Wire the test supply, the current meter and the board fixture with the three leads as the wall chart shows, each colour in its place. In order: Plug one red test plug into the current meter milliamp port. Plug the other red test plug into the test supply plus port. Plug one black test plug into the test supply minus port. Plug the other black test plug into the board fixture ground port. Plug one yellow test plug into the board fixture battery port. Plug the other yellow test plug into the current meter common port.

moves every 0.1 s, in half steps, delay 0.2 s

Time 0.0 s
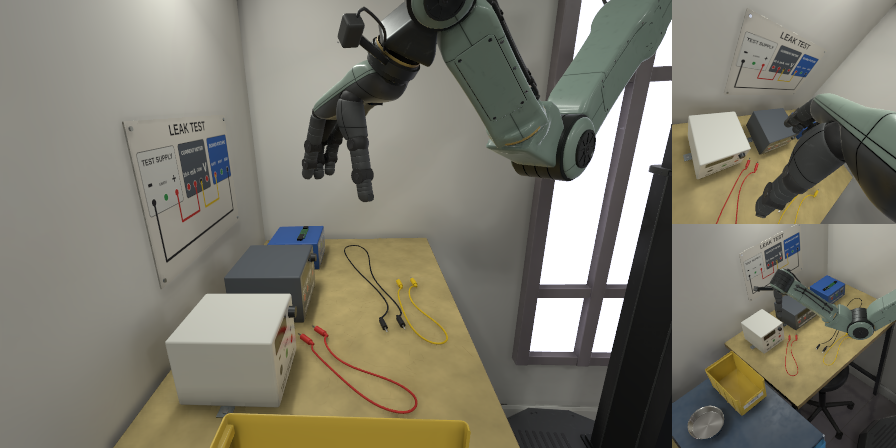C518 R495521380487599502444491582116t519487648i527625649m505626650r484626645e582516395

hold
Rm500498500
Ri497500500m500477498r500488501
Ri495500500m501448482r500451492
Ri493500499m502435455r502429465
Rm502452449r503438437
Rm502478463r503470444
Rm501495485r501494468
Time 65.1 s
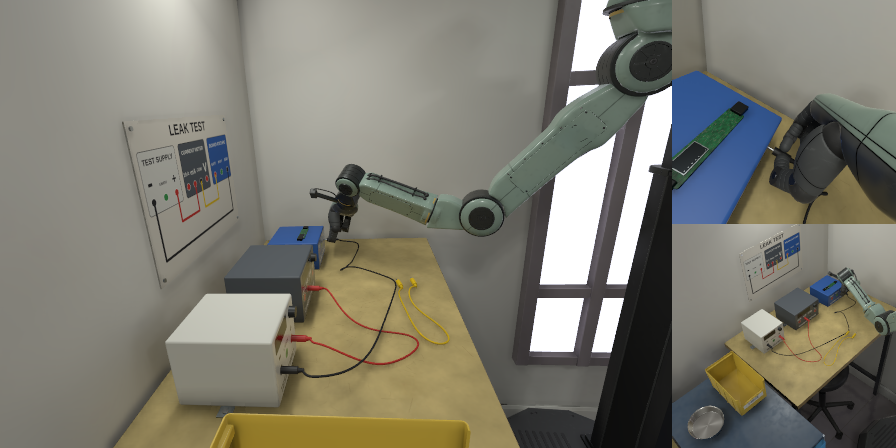C518 R489600520478598501504500600001t524538629i525562632m508554575r487552567e583563460

Rt502514494i502487491
Rt502515493i501484488
R498498496t503516492i502483487
R498498496t504518491i503482486
Ri504482487
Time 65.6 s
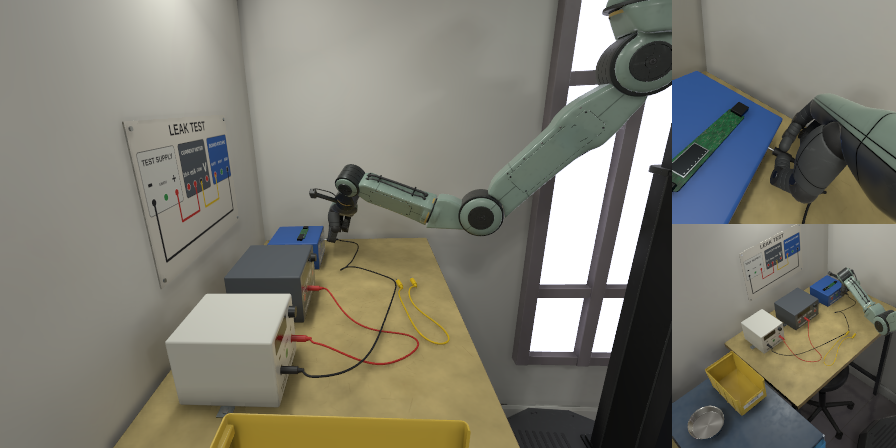C518 R488600520478598501504500600000t523538629i526562632m508554575r487552567e583563460

R492500497
R483500496
R481498497
R483498496
R483496496
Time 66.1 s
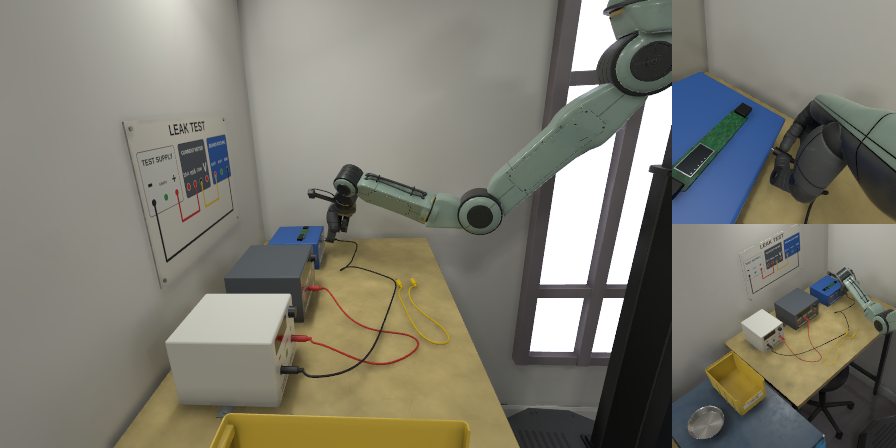C518 R487600520479598501504500600000t523538629i525562632m508554575r487552567e581562460

R484496499
R484496499
R482498498
R484498499
hold
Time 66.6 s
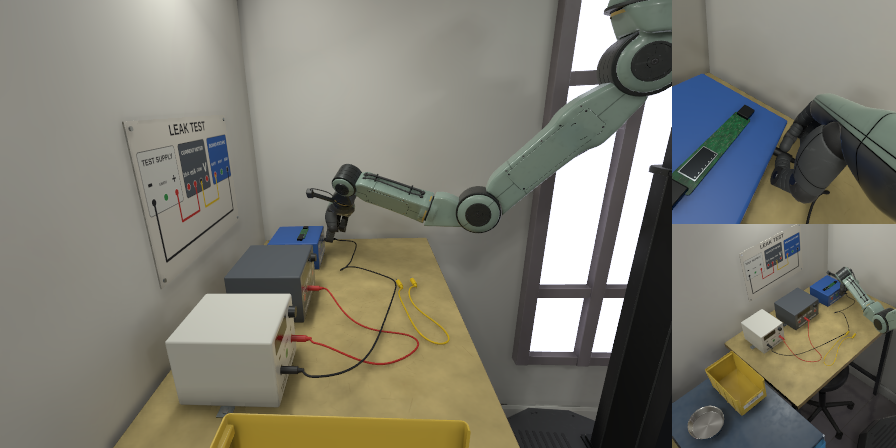C518 R486600521478598501504500600000t523539629i525562632m508554575r487552567e580561461

hold
hold
R493498496
R499498494
R503498495
R505498496
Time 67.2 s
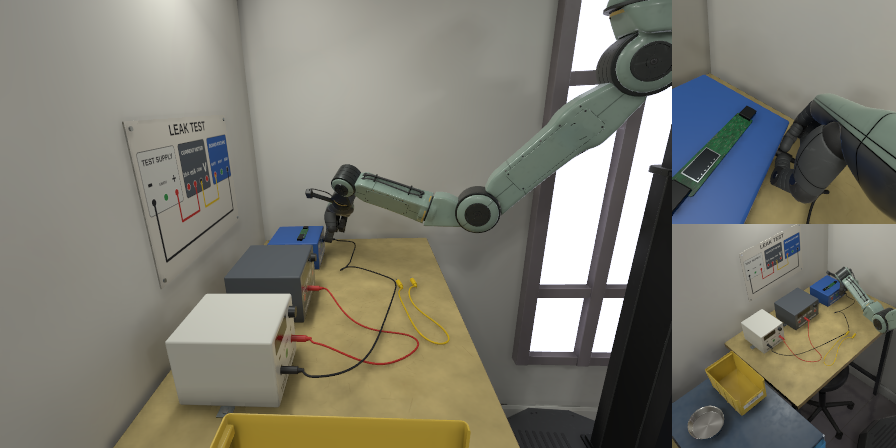C518 R485600521478598501504500600000t523539629i525562632m508554575r487552567e580561461

R505498496
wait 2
Rt501509496i502490494
R501498496t499500500i500499500
R502498497t500499500i500501500
R505498496i500501500
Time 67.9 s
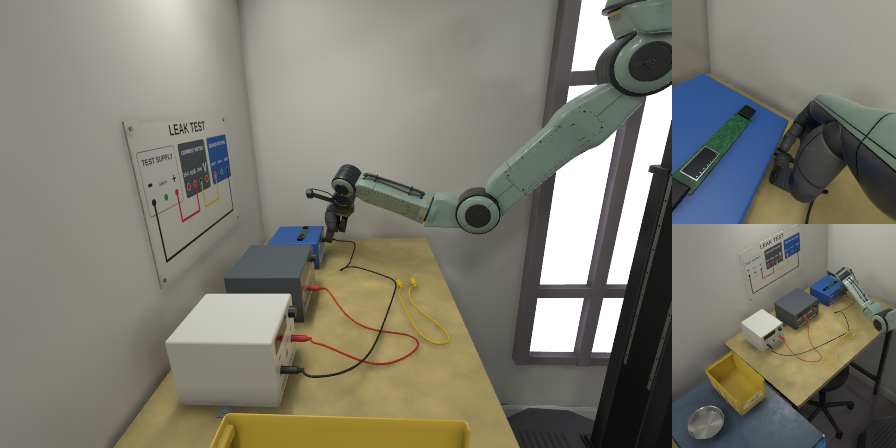C518 R486600520478598501504500600000t524539629i525562632m508554575r487552567e581561460

R511494498t501498500
R517488497t500498500i500501500
R527480496t500495500i499505500m500500501r500500501
R531474497t499494500i499511499m500499506r500498506
R526478498t499492499i499514498m500498509r500499507
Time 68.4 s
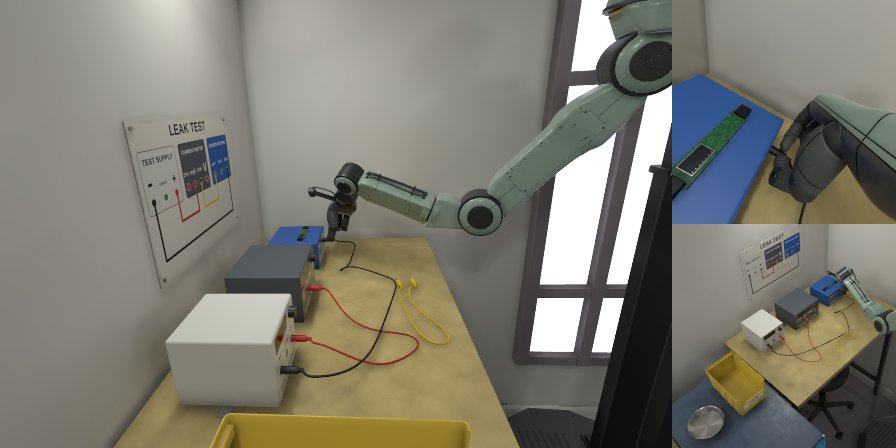C518 R488598520478598501504500600003t524537629i525564633m508554575r487552567e582563460

R516486498t499492501i499513498m500498509r500499506
R508496498t499496500m500500507r500499506
Rt499499500m500501505r500499505
Rt499502499m500501504r500499505
Rt500503499r500499503
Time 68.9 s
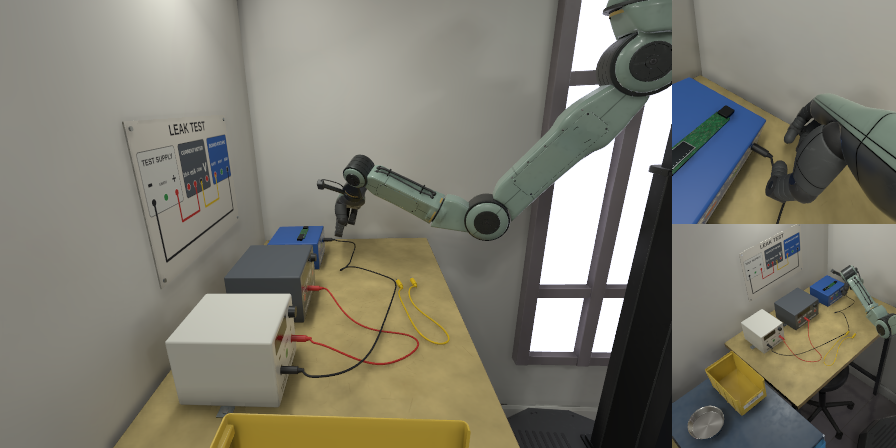C518 R494594519478598501504500600021t523527629i523581630m508552585r487550575e586566459

R500498500t500503500
R500494500t500503500e499492502
R500484500e500482500
R500472500t500501500e500472500
R500462500e500464500
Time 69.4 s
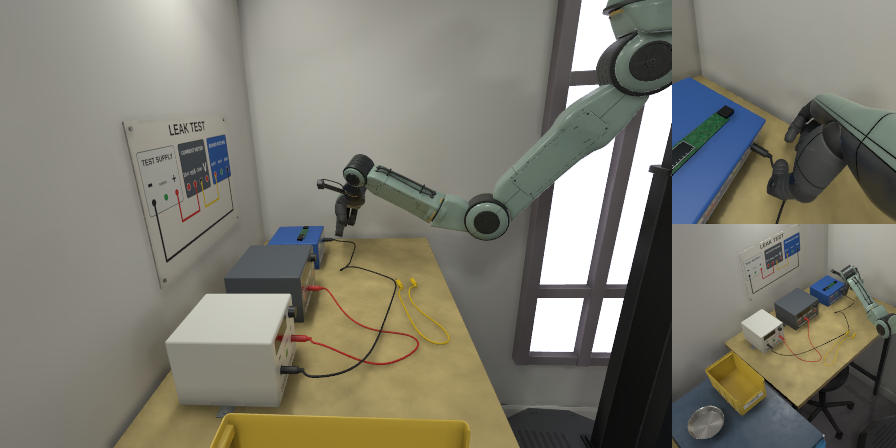C518 R494592519478598501504500600018t522531629i523582630m508553589r487548580e586564459

R500454500e497458501
R500446500e496456502
R500452500e497458501
R500460500e500460500
R500462500e500460500
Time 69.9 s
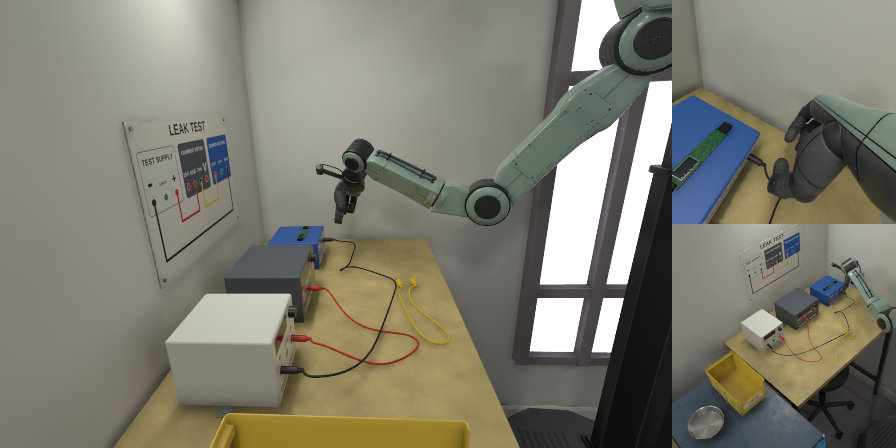C518 R494581519478598501504500600017t522531629i523582630m508553589r487548580e585555460

R500462500e500460500
R500462500e500460500
R501460498e500460500
R501458498e500460500
R500460500e500460500
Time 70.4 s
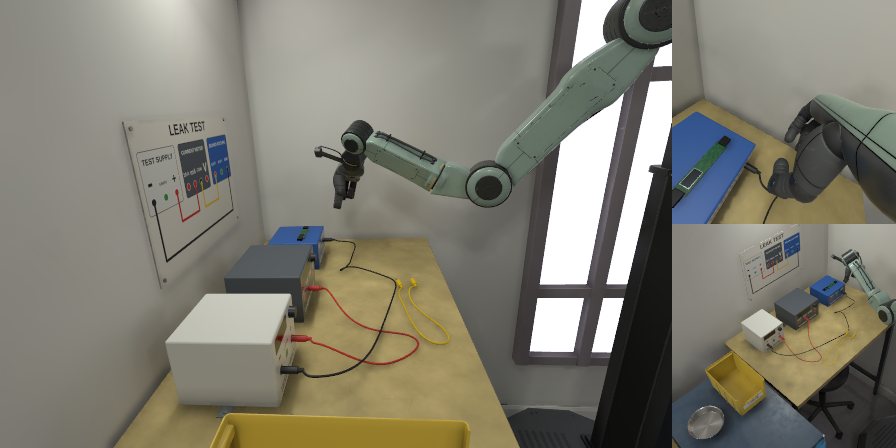C518 R494569519478598501504500600017t522531629i523582630m508553589r487548580e585541460

R500464500e500460500
R500462500e500460500
R500460500e500460500
R500458500e500460500
R500460500e500460500
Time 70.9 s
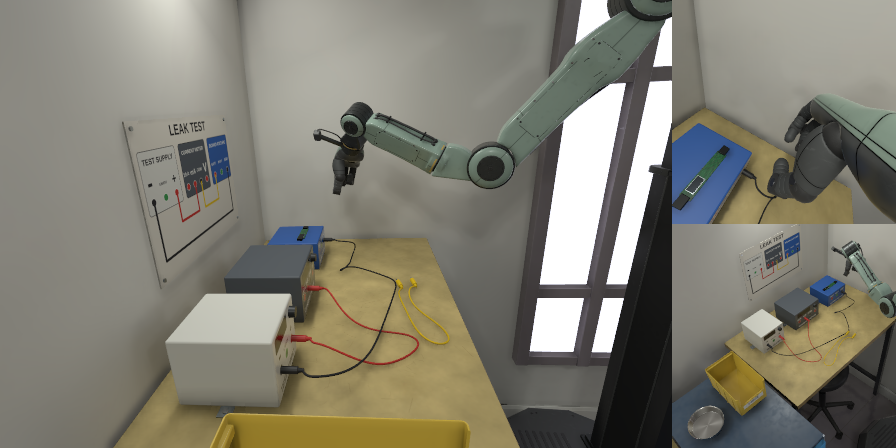C518 R494558519478598501504500600017t522531629i523582630m508553589r487548580e585530460

R500462500e500460500
R500466500e500460500
R500472500e503462499
R500484500e503476499
R500494500
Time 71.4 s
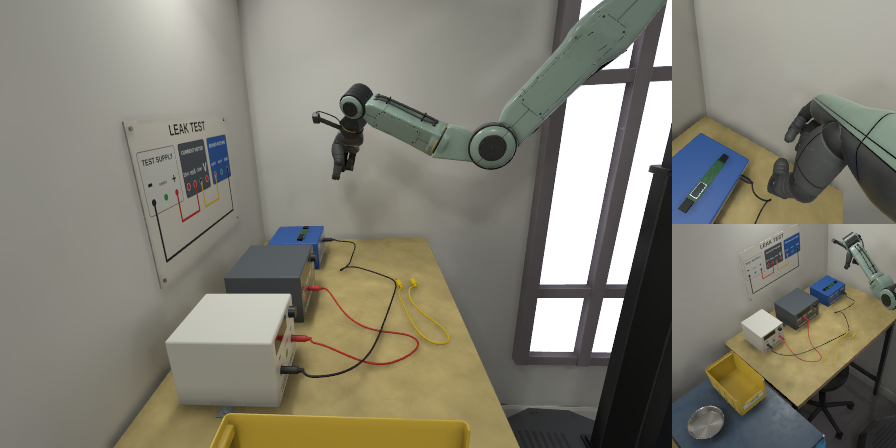C518 R494548519478598501504500600017t522531629i523582630m508553589r487548580e585521460

hold
R500498500
hold
hold
R512506486500504500500
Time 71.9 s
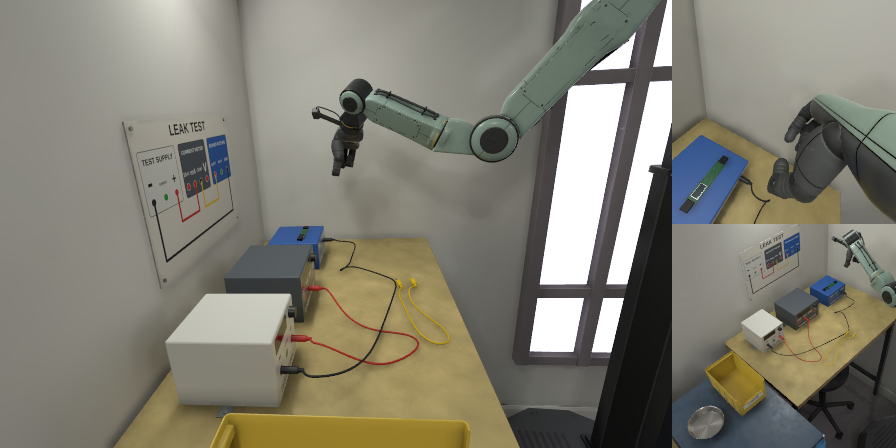C518 R494546519478598501504500600017t522531629i523582630m508553589r487548580e586518459

R525518471500508500500
R541532450501514503500
R554542435501520503500
R559548427501522503500
R559550427501524503500
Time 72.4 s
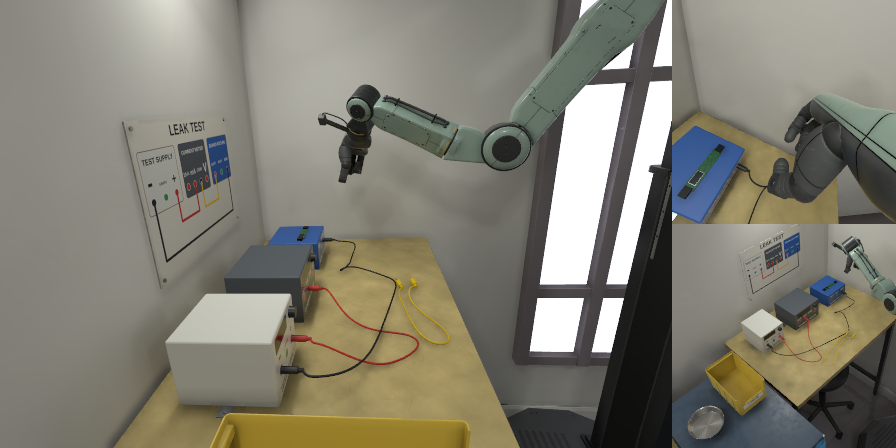C518 R501552511477597503512500599017t522531629i523582630m508553589r487548580e591522455

R559552427501526503500
R558552428501528503500
R558552428501530503500
R557552427502530504500
R558554428502528504500
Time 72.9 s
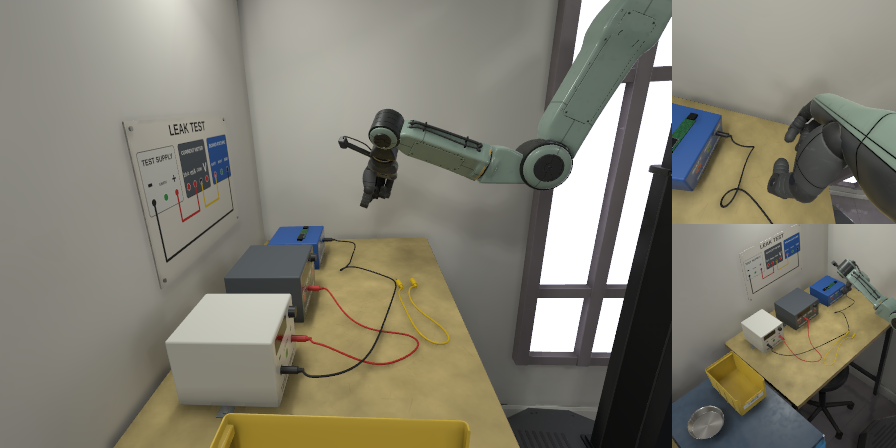C518 R517565492474596510536500593017t522531629i523582630m508553589r487548580e606532444

R558556428501528503500
R557558430501528503500
R554560431501528503500
R553560432502526501500
R554564435500526500500
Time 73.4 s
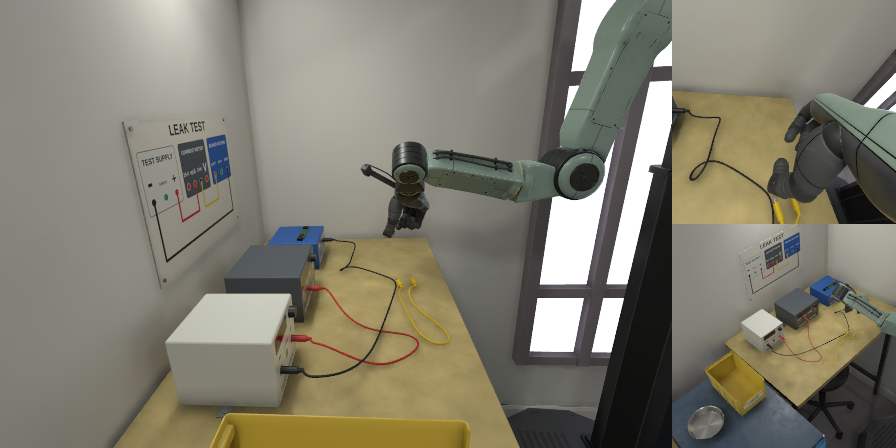C518 R535582471474594521562500578017t522531629i523582630m508553589r487548580e620536436

R549566439500524500500
R539566449500518500500
R525554471500512500500
R511536488499508502500
R499518497
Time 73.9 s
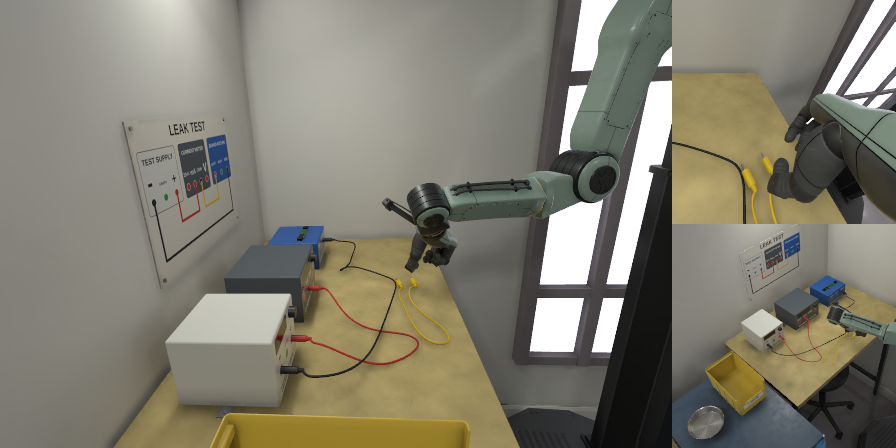C518 R547598457477593527575499566017t522531629i523582630m508553589r487548580e623537434

hold
R500500500498500499500
hold
R499500502t500501500i500498500
R488510511498504503500
R478522519496510507500t500504499i500496499m500500498r500500497
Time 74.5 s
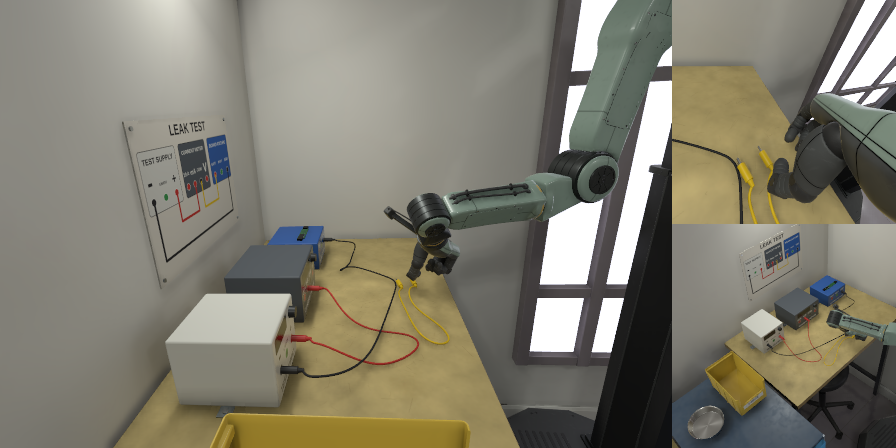C518 R547601456477593527577500564017t522531629i523582630m508553589r487548580e622537433

R480534515494512505500t500500499i500499500m499500500r500501500
R486540510494510505500t500500501r500500501
R492532504t500499501i500501501m500500501r500500502
R497518501
R501508498i500501500
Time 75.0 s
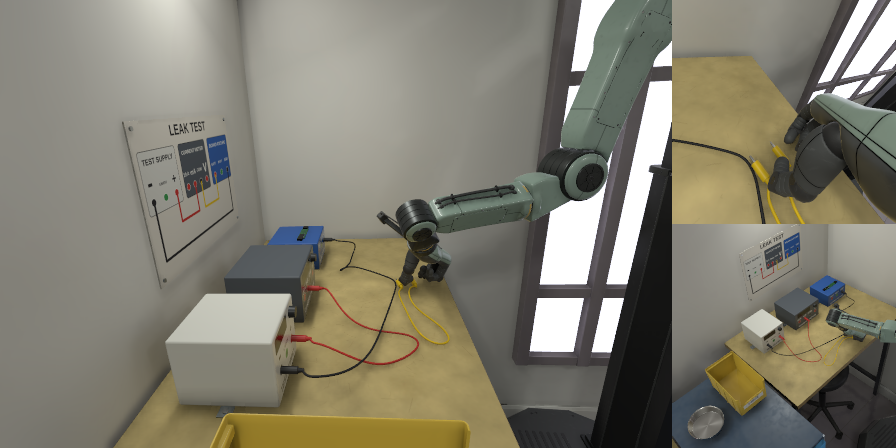C518 R543609460475594525582506558014t522533628i523579630m508553589r487549579e617535434

hold
hold
Ri499501501
hold
Rt500502500i500500501
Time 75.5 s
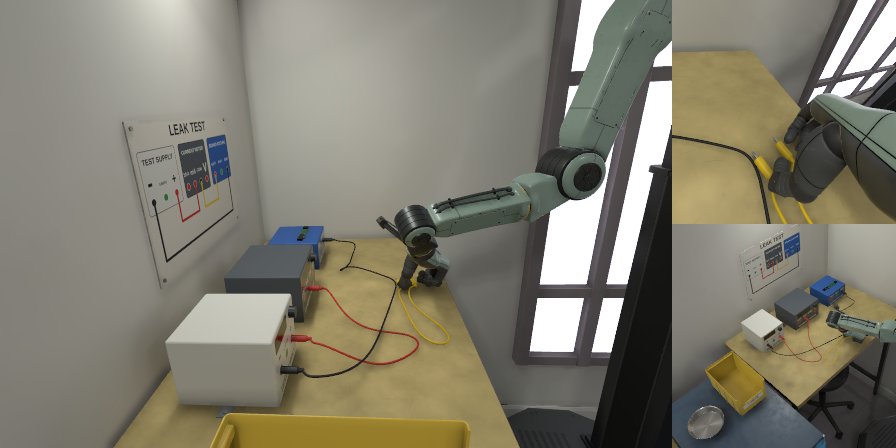C518 R542611460475593525582506557015t522533629i524579630m508553589r487548580e616535434

Rt500505500i500496501
hold
Ri500496501
Ri501495500
Rt500501499
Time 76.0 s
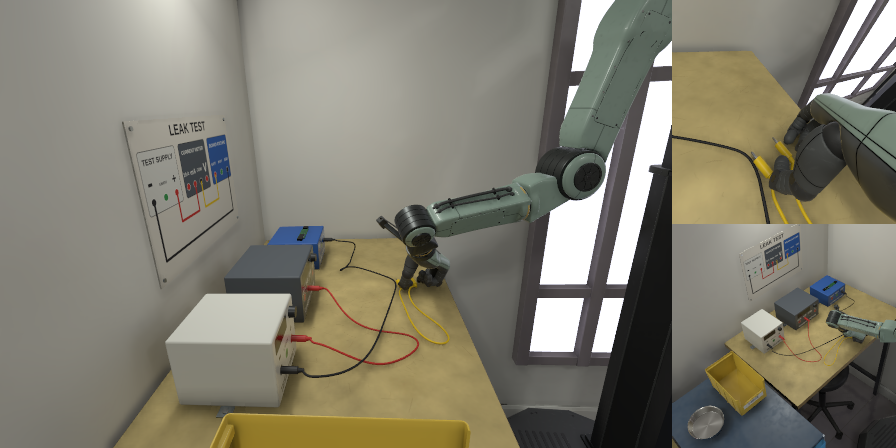C518 R542611460475593525582506557010t522536629i523577630m508553589r487548580e616535434

Rt500502499i501495500
Rt500503500i500496501
Ri500496501
Rt500499500i499500500
Rt501504497i501496497m500500499r500500498
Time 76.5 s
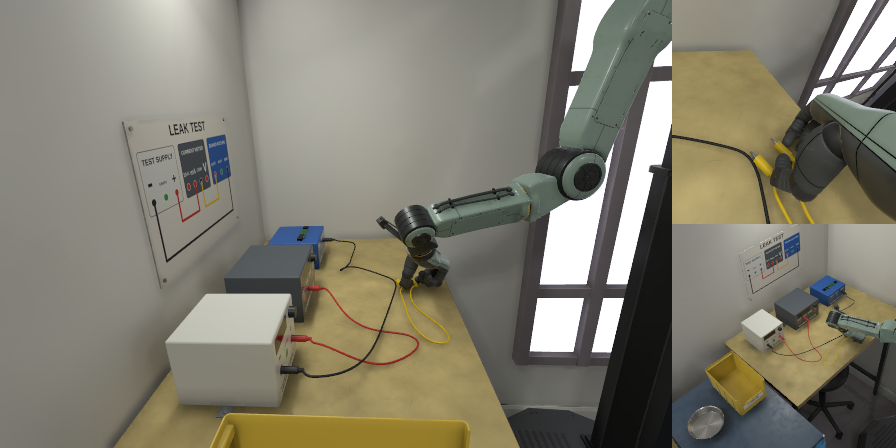C518 R542611460475593525582506557004t522539628i525571630m508553589r487548580e616535434

Rt501511494i502490494m500500496r500500496
R500500500t502516492i503486492
R500494500t501511495i502490495m500500496r500500496
R499486504t501508497i501492497m500500496r500500497
R488470514500494500500t500505499i500495498m500500496r500500497
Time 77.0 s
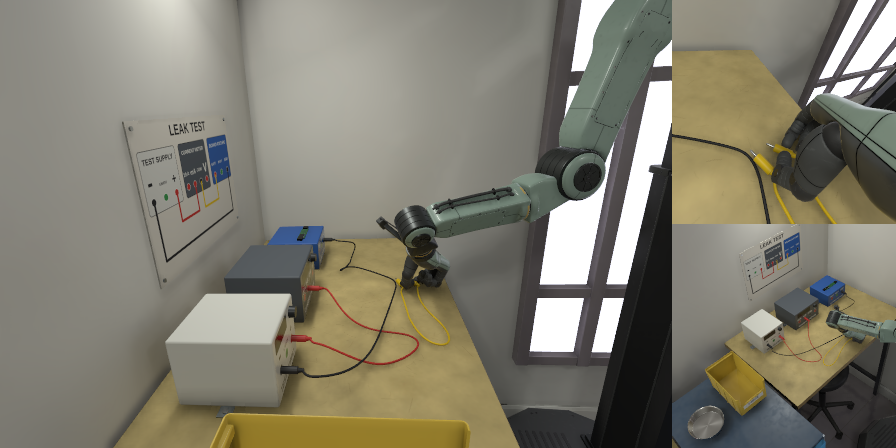C518 R542611460475593525582507557000t522542627i525567629m508553586r487548577e616535434

R475456526500486500500m500500496r500500497
R458454544501474498500t501505498m500500496r500501497
R443460558502466497500t501507498i501492497r500501497
R436470563502462497500t502509497i502491496m500500497r500501497
R435478564502458497500t502511496i502489495m500501497r500501497
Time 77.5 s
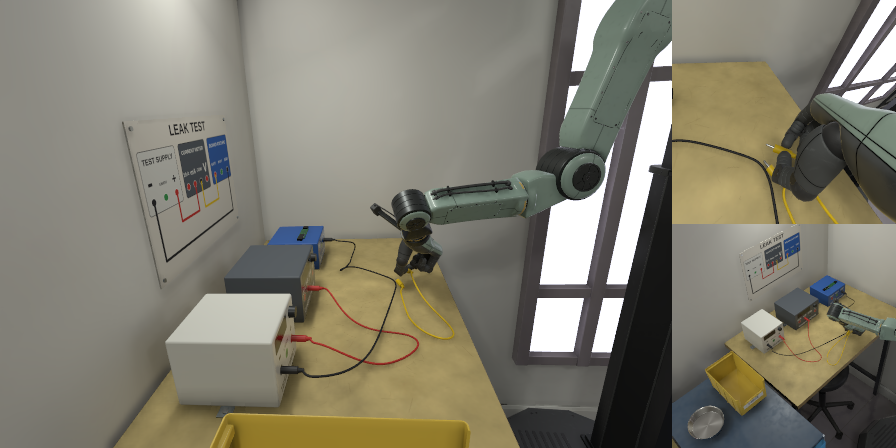C518 R535601467473594521572506569000t522542628i525567630m508553579r487549571e615535436

R433484566502458497500t502512494i503488493
R430490564503458499500t502514493i502486492r500502498
R428496563503458499500t502515492i502485491
R425500560504458498500i498485490
R427508554504462501500t504518490i496485490
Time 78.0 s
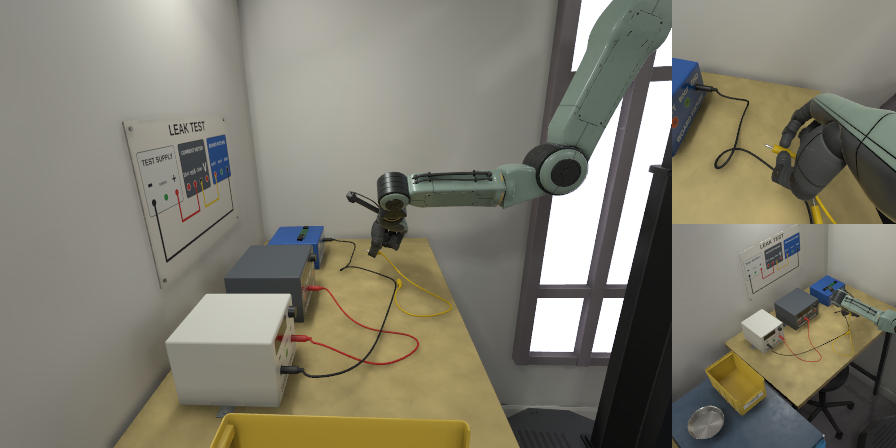C518 R516597484470595510540503591000t522542629i532566631m508554576r487551568e608533441

R430514547504468501500t505517491
R446514529503478499500
R465512512502488501500
R483508503
hold
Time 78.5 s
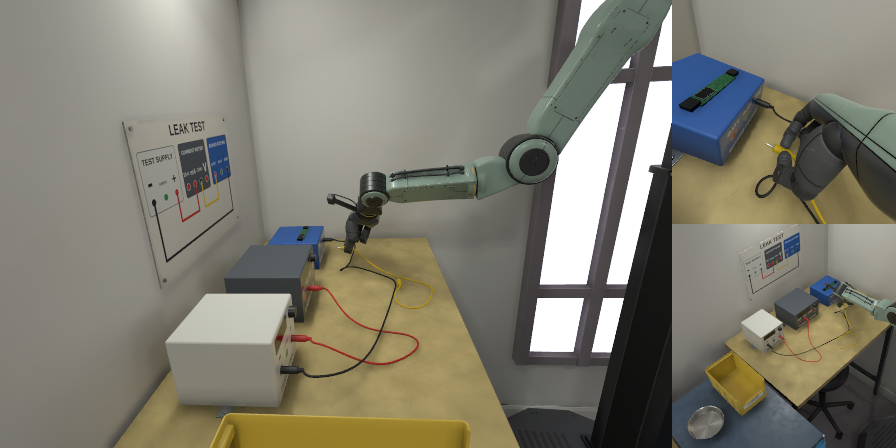C518 R499599496470595504514500599000t522543628i526566631m508554576r487552567e599528446

Rt504515492i502486491
Rt503511495i501489494m500501499
R497500501t503508497i501492496
R487500501498500496500m500500499
R474498502498500492500
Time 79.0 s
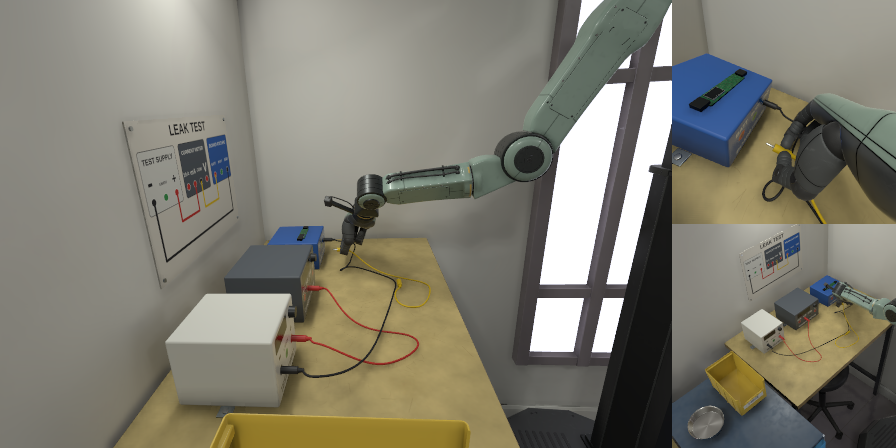C518 R497600496469595504512500599000t522543628i525566631m508554576r487552567e597527447

R466498504499500487500t502509496i501491495
R467500502499500487500m500500501
R474498502498500492500t503511495i502490494
R484498502t502510495
R489498502t502509496i501492495
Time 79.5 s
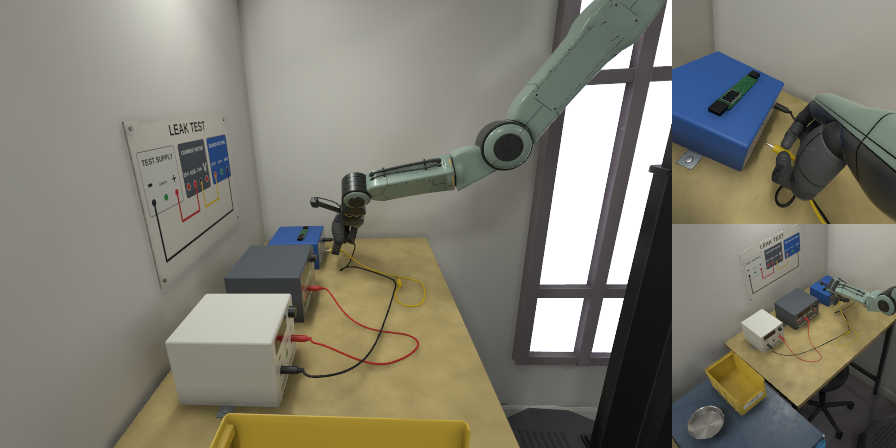C518 R491600497477597503512500599000t522542629i525566631m508554575r487552567e585520449

R490498500
R490498500i501492495
R490500500
Rt502510496i502490494
Rt503512495i502488493
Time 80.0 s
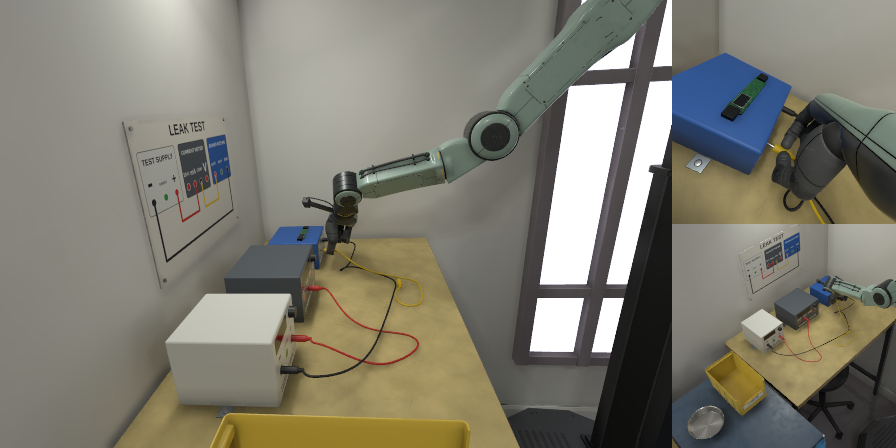C518 R488600497479598503512500599000t522542629i525567631m508554576r487552567e579515450

Rt504513494i503487492
R493500500t504515493i503485491
Rt504516492i502483489
Rt503516491i496481486
Rt506516491i501482488
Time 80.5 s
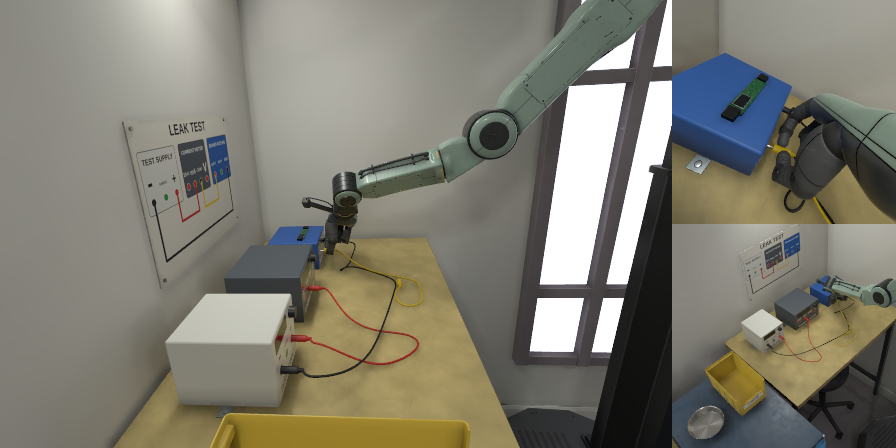C518 R487600497479598503512500599000t523543629i532567632m508554576r487552567e579515450

R506498499t506517491i503483488
R510500500i503484489
R517502500t504512494i502487491m500500499
R520502499t504507497i501491494
R516500498
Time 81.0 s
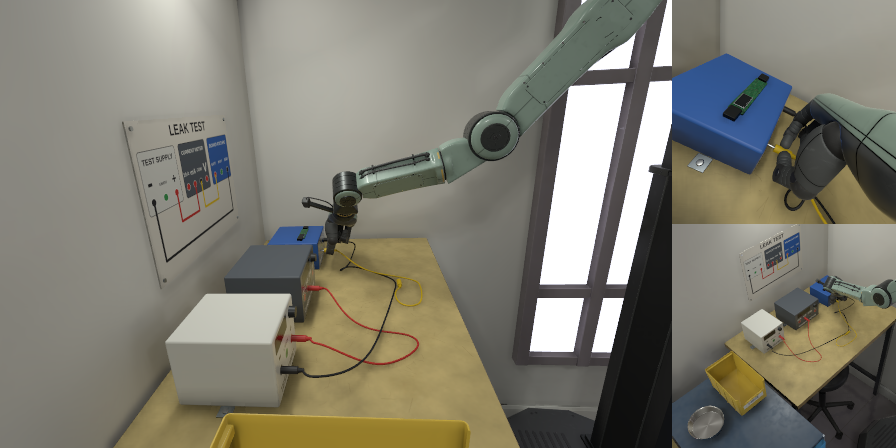C518 R487600497478598503512500599000t522543629i526567632m508554576r487552567e580516449

R511498498501500498500
hold
hold
R495504504498496499500
R489506505498492499500
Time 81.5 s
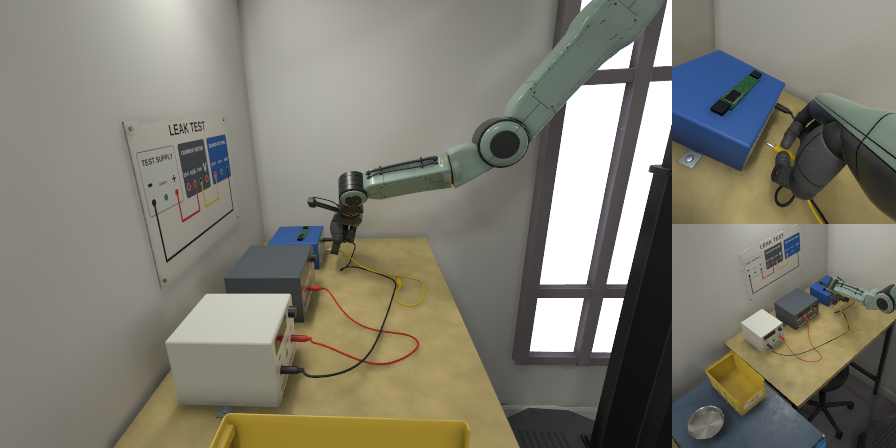C518 R491600496479598503512499599000t523542629i525566631m508554575r487552567e584519449

R488504504499492497500
R487500501
R487500501500498500500
R490500500
R492498502
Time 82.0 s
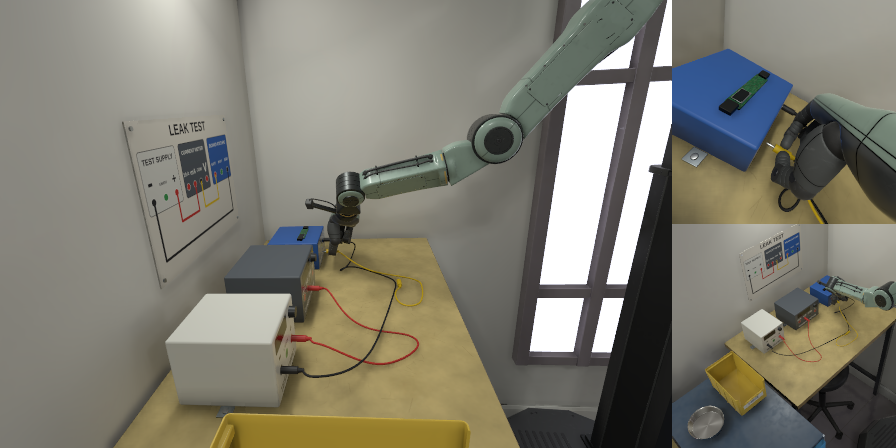C518 R489601497480598501507500600000t523542629i525566631m508554575r487552567e581517450

R492498502t502509496m500500501
R490498500t503511495i502489493
Rt503513494i502488492
Rt503514494i502486491
Rt504516492i503485489
